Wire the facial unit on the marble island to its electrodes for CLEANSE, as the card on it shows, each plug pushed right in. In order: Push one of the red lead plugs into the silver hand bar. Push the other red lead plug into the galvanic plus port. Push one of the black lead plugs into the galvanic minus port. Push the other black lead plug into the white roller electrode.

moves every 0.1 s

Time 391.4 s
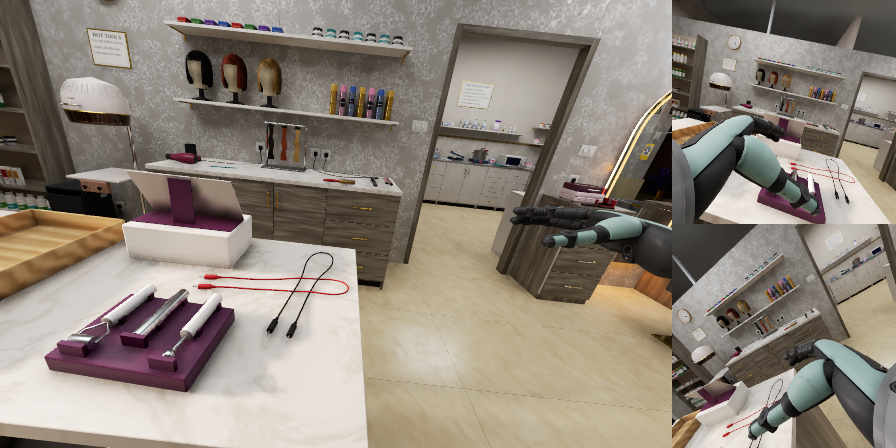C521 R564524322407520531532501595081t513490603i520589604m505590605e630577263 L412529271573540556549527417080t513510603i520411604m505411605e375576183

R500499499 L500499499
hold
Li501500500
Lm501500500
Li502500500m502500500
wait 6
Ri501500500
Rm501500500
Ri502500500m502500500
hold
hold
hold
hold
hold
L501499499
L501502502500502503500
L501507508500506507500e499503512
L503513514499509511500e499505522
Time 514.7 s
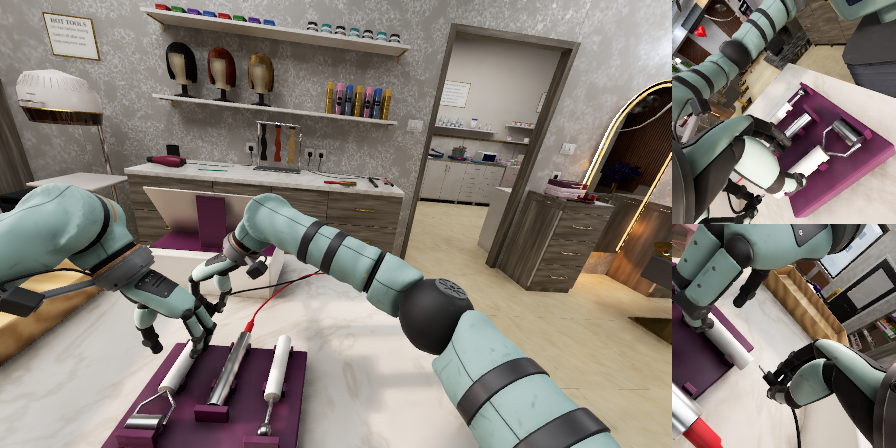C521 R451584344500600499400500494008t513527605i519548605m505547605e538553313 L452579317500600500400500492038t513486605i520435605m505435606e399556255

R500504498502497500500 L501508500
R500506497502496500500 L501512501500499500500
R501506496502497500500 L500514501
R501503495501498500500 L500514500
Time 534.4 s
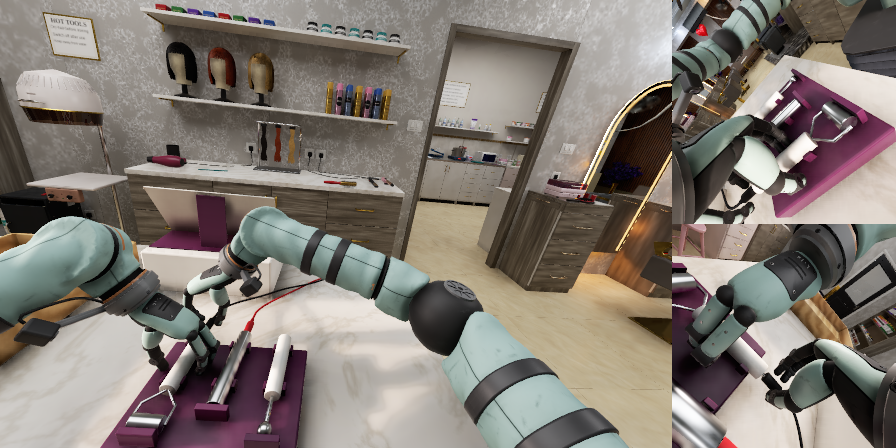C521 R451587339500600500400500498019t513523605i520555605m506555605e542554315 L452589318501600501400501491039t513487604i520435605m506435605e398563255

hold
Lt502495500
Li499499500m500500501
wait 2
R501500500498500500500
R501500500497501500500
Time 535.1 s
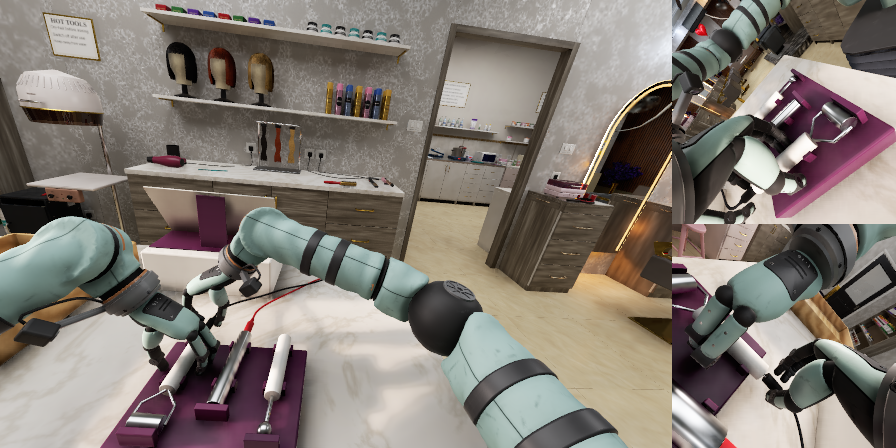C521 R451587339500600499400500498019t513523605i520555605m506555605e541555315 L452589318500600501400501491039t512487604i520435605m505435605e398563255

R502501500497502500500
R502501500497502500500 Lt503495501i500499500
R502500501497501500500
R501500500497501500500
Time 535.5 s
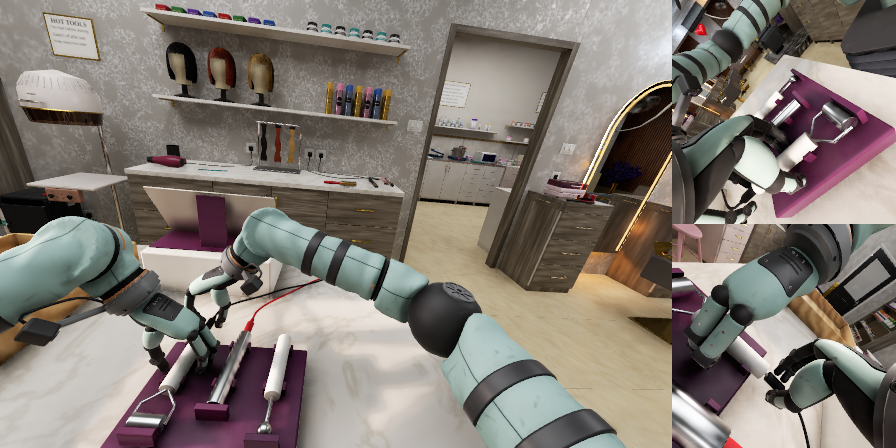C521 R452588339500600494400500500019t513523605i520555605m506555605e541555315 L452588318500600501400500491039t513486605i520434605m505435605e398563255

R501500500 Lt503495500
Li500501500
hold
Lt503495499
hold
Rt500505500i500496500m500495500
R500499500 Lm500499500
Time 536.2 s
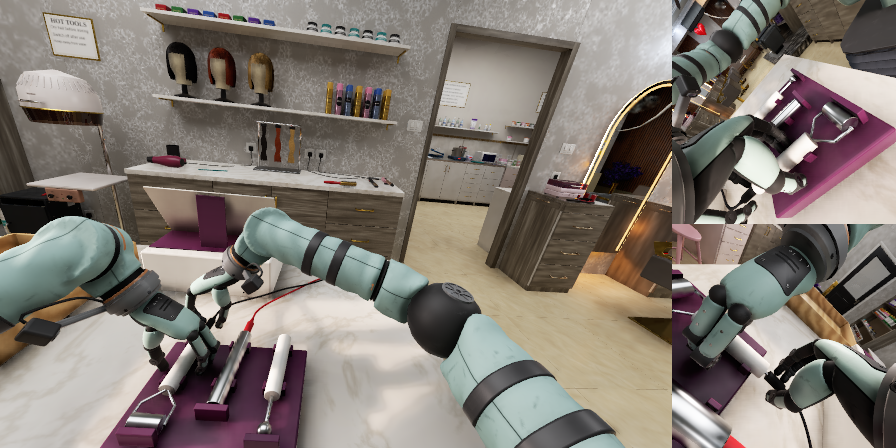C521 R452588339500600493400500501018t513524605i520555605m506554605e541555315 L452588318500600501400500491039t513487605i520435605m506435605e398563255

Rt500505500i500496500m500495500
R500499499t500505500i500495500m500495500
Rt500500499m499500500
Ri500495500
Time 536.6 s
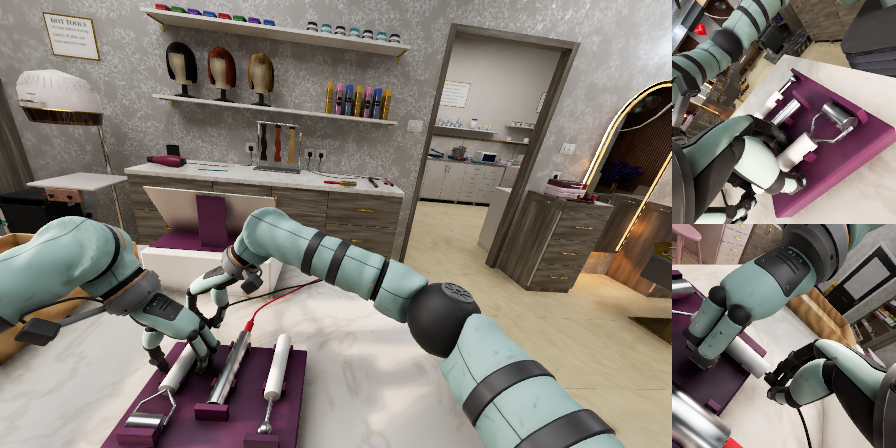C521 R452588339500600493400500501010t512527605i520550606m506550606e541555315 L452589318500600501400500491039t513487604i520434605m506435605e398563255

R500499500t501509498i500498499m499496498
Rt502521493i498493497m500490496 Lm499500501
Rt504531486i497488494m499485493
Rt506531484i497485493m499484492 Li500502501
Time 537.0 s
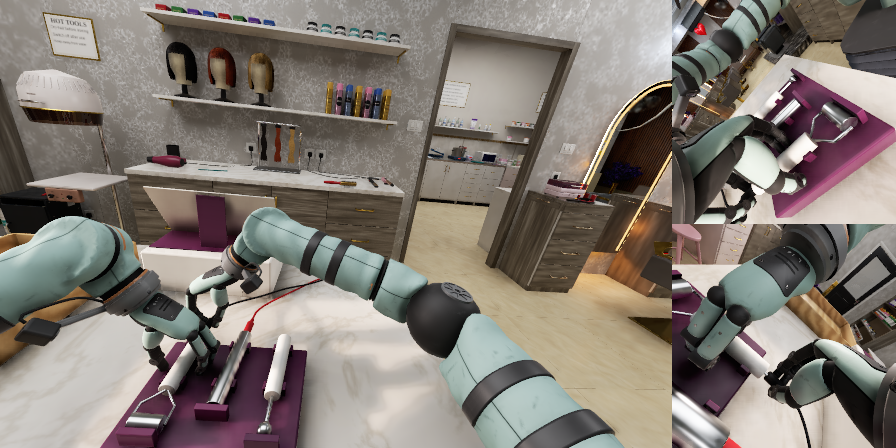C521 R452588339500600493400500501007t512529604i519549605m505549605e541555315 L452589318500600501400500491039t513487604i520434605m505435605e398563255

Rt506530485
hold
Li501501500
hold
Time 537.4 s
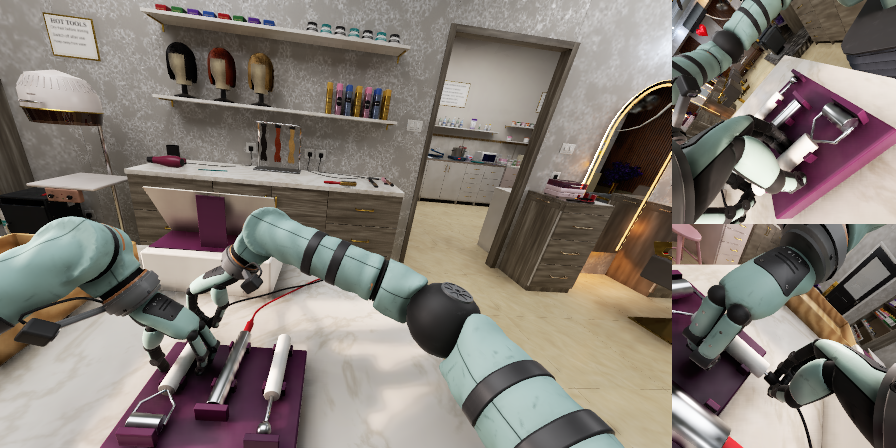C521 R452588339500600493400500501007t513529604i519549605m504548605e541555315 L452588318501600500400501491037t514485604i520435606m505436605e398563255

Rt504530485 Lm500498500
Lt501496500
Lt501497500
hold
Li501501500
Lt500497500
Lt500498500m501498501
hold
R500499499501500500500
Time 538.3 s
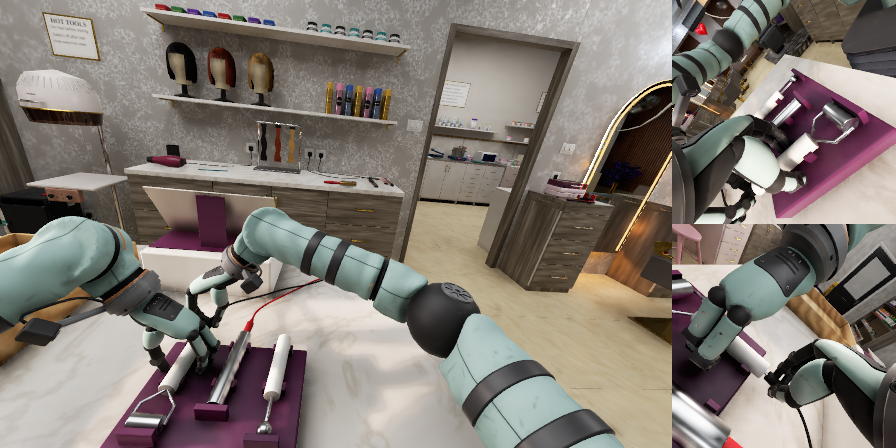C521 R452588339500600493400500501007t513529604i519549605m504548605e541555315 L452588318500600500400500490038t514485604i520435605m505435605e398563255

R500498498504500500500 Lt499498500
R501498496506500500500
R501498494504501500500 Lt499499500
R500498493502502500500 Lt498499500
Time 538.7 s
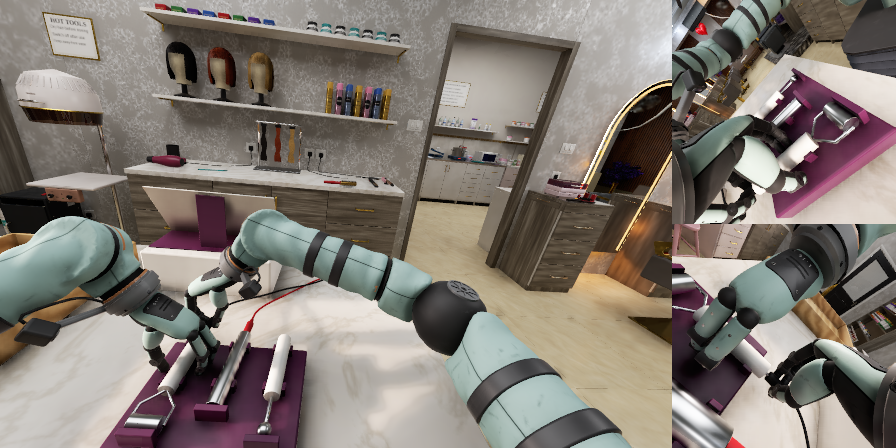C521 R452588338500600499400500501007t512529604i519549605m504548605e543554315 L452588318500600500400500490038t514486604i521435605m506435605e398563255

R500499492
R500499491500501500500 Li499500500
R500499492 Lt497499500
hold
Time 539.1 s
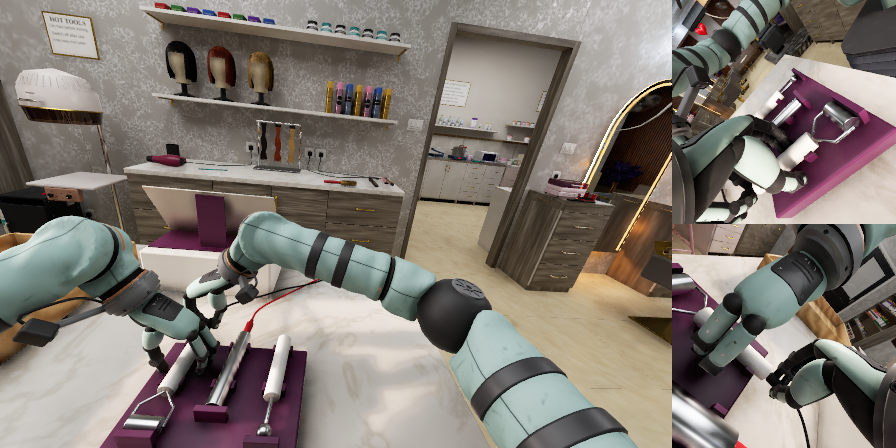C521 R452588337500600501400500504007t511529604i519549605m504549605e544554315 L452588317500600500400500491038t514486604i521435605m506435605e398562254

R500498493 Lt496500500m500498501
hold
Lm500497501
R499498493501498500500 Lt495500500
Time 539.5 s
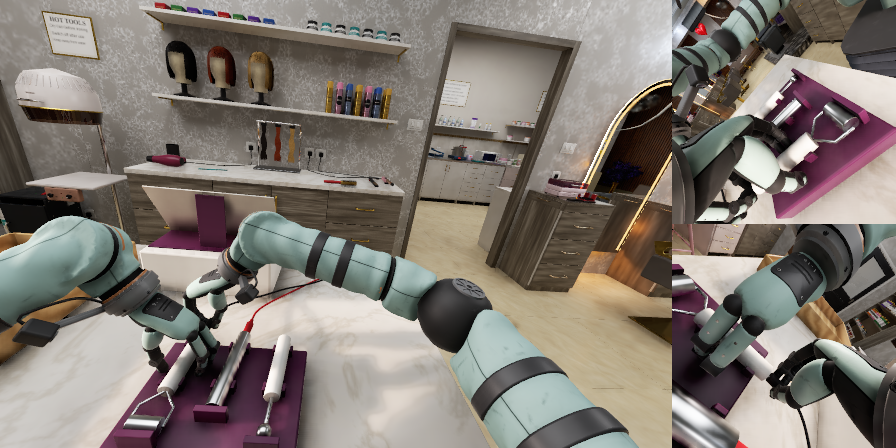C521 R452587337500600501400500504007t510530604i519549605m504549605e545553315 L452588317500600500400500491038t514486604i520435605m505435605e398562254

R499498492503496500500 Lm500497501
R499498491502496500500
R499499492 Lt495500500m500497501
hold
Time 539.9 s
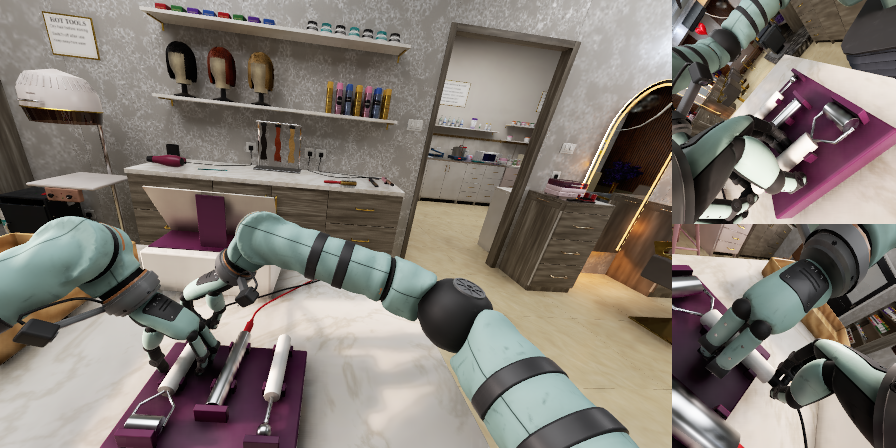C521 R452587336500600504400500500007t510530604i519549605m504549605e545553315 L452588317500600500400500490038t514486604i520435605m505435605e398562254

R500499494 Lt495501500
hold
Lt494501500
L500499499500500500500i499499500m500496501
hold
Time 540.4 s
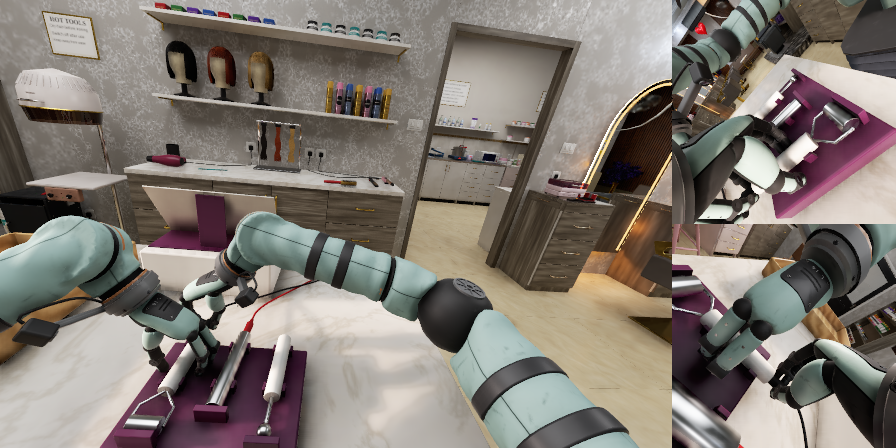C522 R452587335500600504400500500007t510529604i519549605m504549605e545553315 L452588317500600500400500490039t511486604i520435605m505434605e398562254

Lt498501500
Lt503500500i501500500
L501499498t504500500
Lm500499500
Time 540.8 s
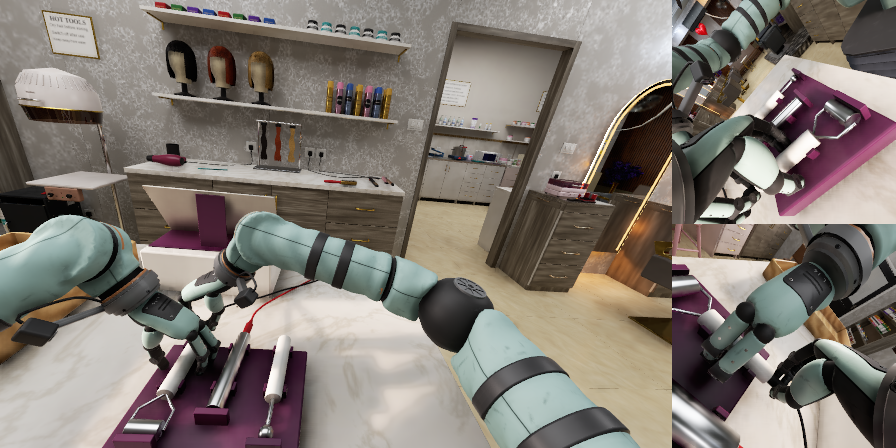C522 R452587335500600504400500500007t511529604i519548605m504549605e545553315 L452588317500600500400500490040t511487604i520435605m505433606e398562254

hold
Rt504517494i499492497m500491496 Lt501502500i500498500m500498500
R501499499t500502500i500499500m500499500
R501499500t500499500i500501500m500501500
R501500502t500499500i500502500m500502500 Lm500499500
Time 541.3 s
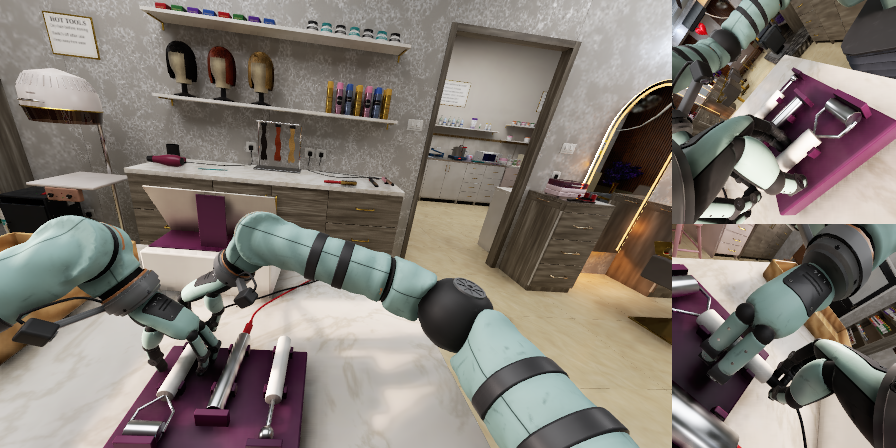C521 R452587335500600503400500500010t511527605i520550605m504550606e545553315 L452588317500600500400500490043t513488604i520433605m505431606e398562254

R501500503t500499499i500502499m500502499 L500501499m500501500
R501499503t500498500i500503500m500502500 L500505500
R501498504501501500500t501492499i500508500m500507499 Lm500502500
R501496505t501491500i500510501m500509500 L499500500
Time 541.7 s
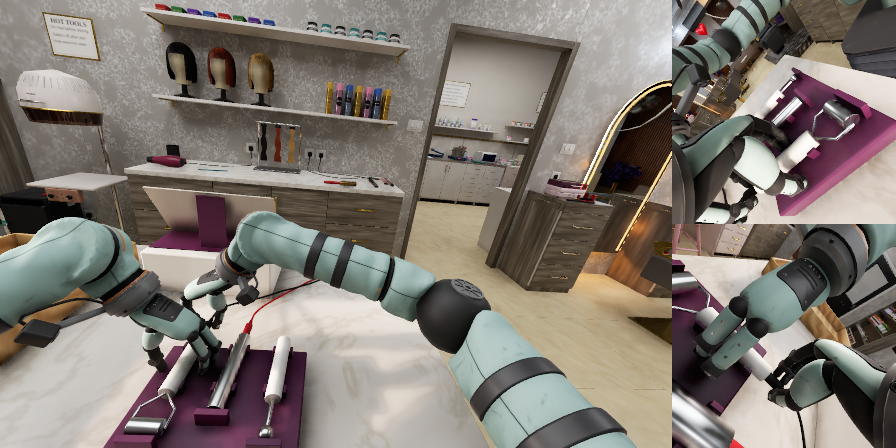C521 R452587337500600504400500500016t511524604i520554605m504553605e544554315 L452589318500600500400500490044t513489604i520433605m505432605e398563255

R500491505i500507500m501507500 L499493500
R500483504t501497500m501504500 L500484499m500502500
R504476504501500501500 L501477498
R511470504502502503500 L502477497
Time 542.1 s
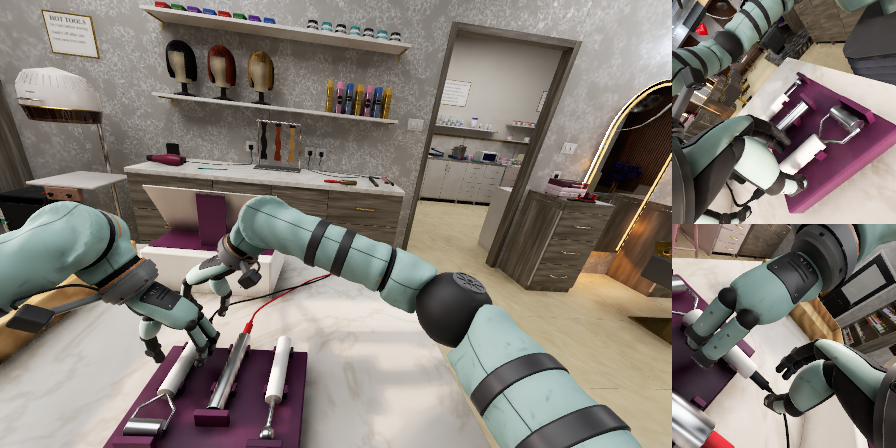C522 R453581339499600505400499500030t512518604i520560605m505560605e544550314 L452583317500600500400500490043t513489604i520433605m505433605e399559254

R516470506503503505500 L502481498m500499500
R520473507505502507500 L501488499
R522478507507501508500 L501493500
R521483506509500508500
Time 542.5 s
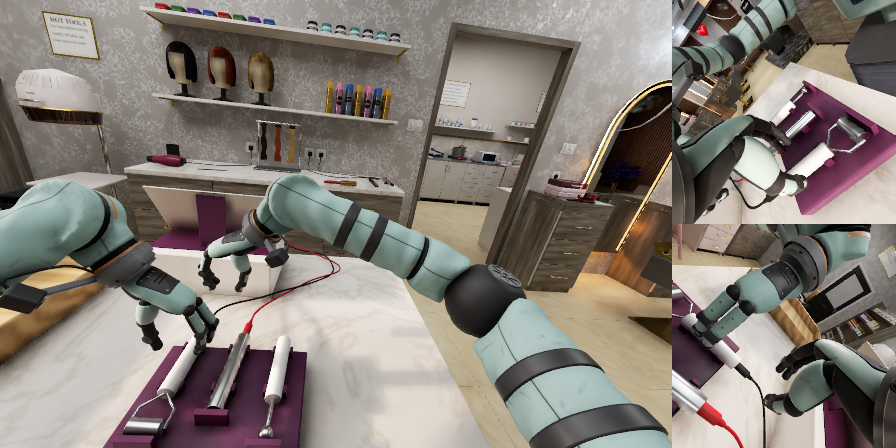C521 R460569343489599512401489503030t512518604i520561605m505561605e554547315 L452577317500600500400500490043t513489604i520433605m505433605e399556255

R518487504510499508500
R512491501510498508500 L500499498
R508495500509498507500 L498497498501499500500
R505497500506498504500 L494495497503497500500
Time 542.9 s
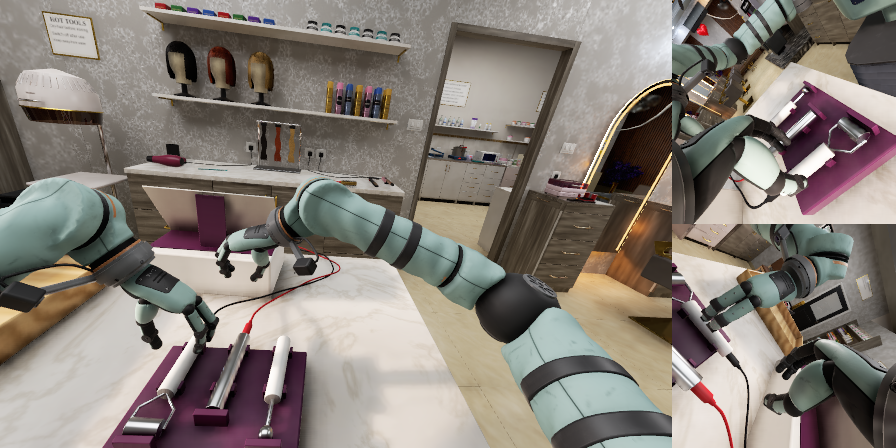C521 R465565345478594527403477499030t512518604i520561605m505561605e565550315 L452577317500600501401500490043t513489604i520433605m505432605e399556255

R502497499503499502500 L490493496505494500500
R501498499502499501500 L487490494505491500500
L486489493505488500500
L488490494504485499500
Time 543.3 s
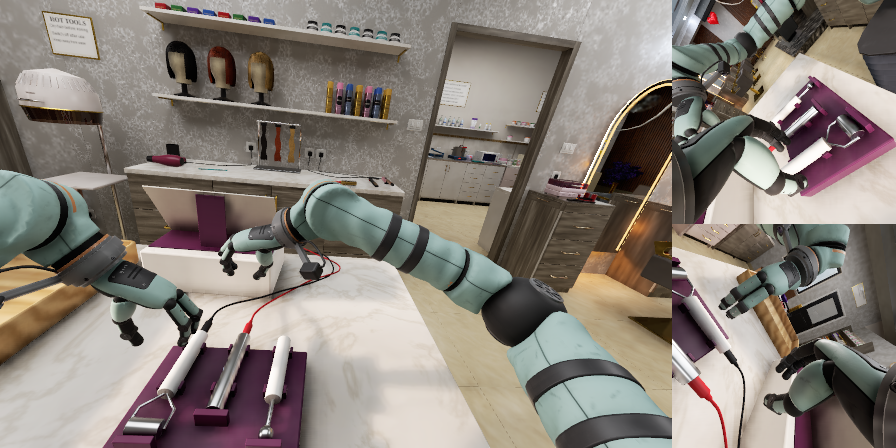C521 R466565345475592529403475496030t512518604i520561605m505561605e567551315 L447574316499600508403501477043t513489604i520433605m505432605e392555249

L490492494503483498500
R500499499 L493493495503484499500
L493493495504486499500
L493492494507489499500
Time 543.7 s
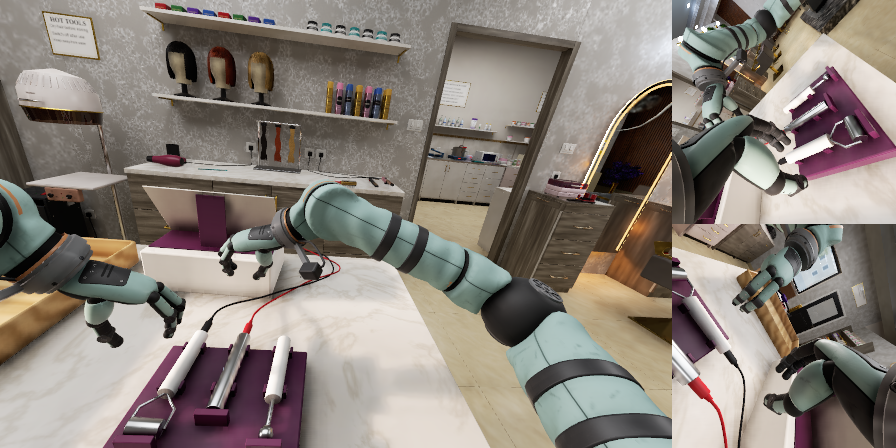C521 R466565345475592529403475496030t512518604i520561605m505561605e566551315 L443571314499599514411505454043t513489604i520433605m505432605e387554241

L492492493511493500500
L492493493512497501500
L494494494511499501500
L496495496508500501500
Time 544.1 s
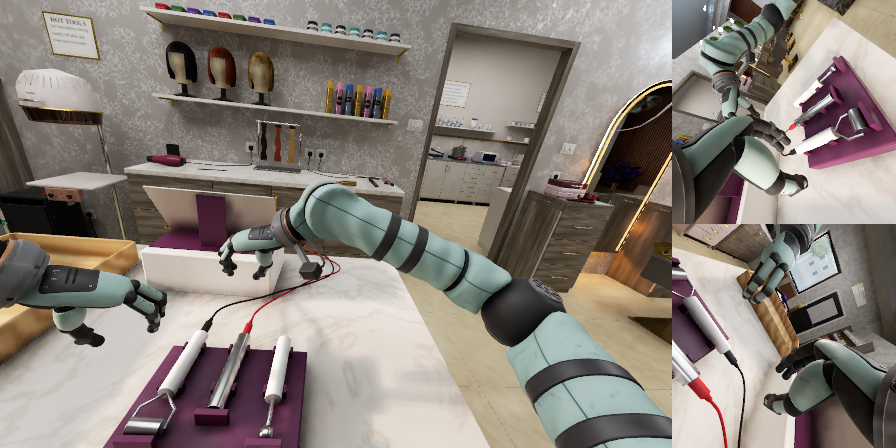C521 R466565345475592529403475496030t512518604i520561605m505561605e566551316 L439568312497595530415513449043t513489604i520433605m505432605e382555233

L497497497505500501500
hold
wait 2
L501498499
hold
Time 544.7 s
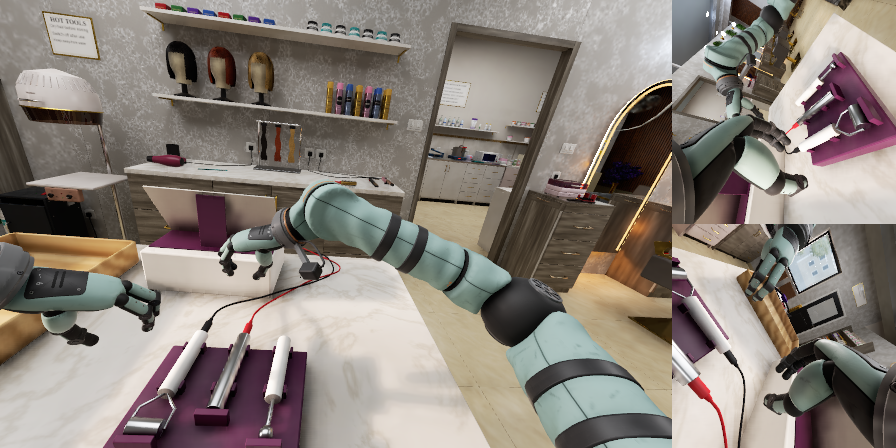C521 R466565345475592529403475496030t512518604i520561605m505561605e566551315 L438567312496594534415514450043t513489604i520433605m505432605e381556231

R501498498 L502498500
hold
hold
hold
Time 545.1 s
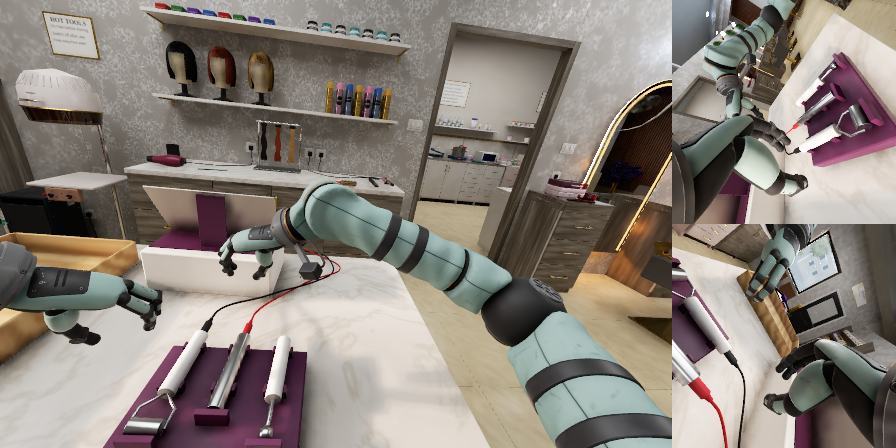C521 R466565345475592529403475496030t512518604i520561605m505561605e566551315 L439567312496594534415514450043t513489604i520433605m505432605e381555232

hold
hold
hold
hold
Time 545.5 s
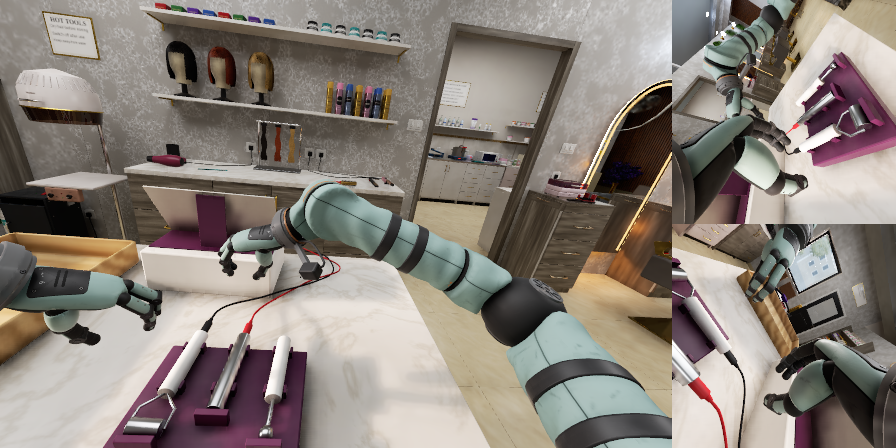C521 R466565345475592529403475496030t512518604i520561605m505561605e566551315 L439567312496594534415514450043t513489604i520433605m505432605e381555232

hold
hold
hold
hold
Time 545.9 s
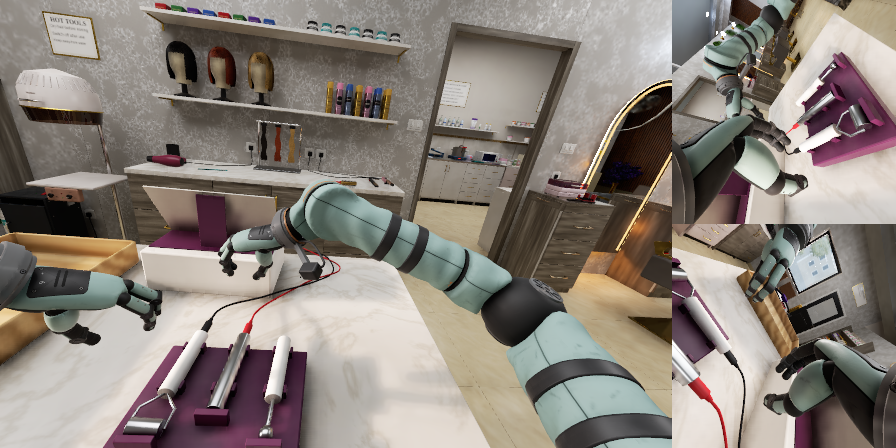C521 R466565345475592529403475496030t512518604i520561605m505561605e566551315 L439567312496594534415514450043t513489604i520433605m505432605e381555232

done
